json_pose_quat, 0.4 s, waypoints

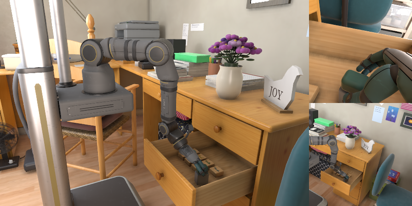R 384 -307 70, 55 -14 -82, -26 -97 0, 45, tips 13 10 105, 18 68 106, 3 68 105. Camera -120 -892 587, 42 85 -30, 90 -44 0
{"arm": {"position": [0.384, -0.307, 0.070], "rotation": [0.037, 0.946, -0.125, 0.296], "gripper": 0.045, "thumb": [0.013, 0.010, 0.105], "index": [0.018, 0.068, 0.106], "middle": [0.003, 0.068, 0.105]}}

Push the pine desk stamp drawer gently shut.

{"arm": {"position": [0.366, -0.305, 0.096], "gripper": 0.046, "thumb": [0.013, 0.009, 0.104], "index": [0.018, 0.069, 0.106]}}
